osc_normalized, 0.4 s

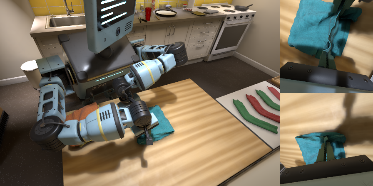R 528 8 53, -2 29 -96, -17 -94 -28, 4. L 404 25 46, 23 26 -94, -9 -95 -28, 3. Base. Camera 781 -255 648, -58 45 -68, 59 81 4

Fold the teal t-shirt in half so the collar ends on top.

[-0.015, -0.091, -0.032, 0.292, -0.044, -0.014, 1.00, -0.014, -0.087, -0.038, 0.283, -0.048, 0.055, 0.89, 0.000, 0.000, 0.000]
